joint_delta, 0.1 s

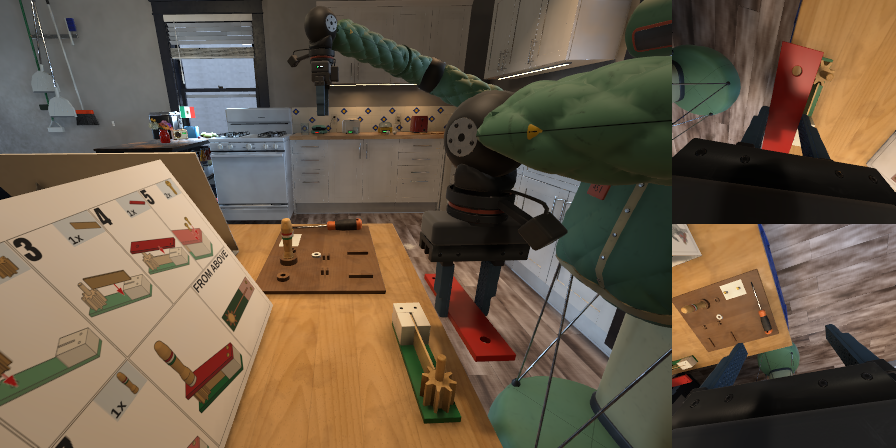R joints 125 42 -106 90 -65 98 -135, 802 -254 335, 0 0 -100, 0 -100 0, 110. L joints 129 67 -123 130 102 -83 154, 574 326 96, 0 0 -100, 100 9 0, 41. Torso joints 476. Camera 714 663 327, 6 -94 -34, -100 -6 -1

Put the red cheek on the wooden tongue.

L495494502488501502494490
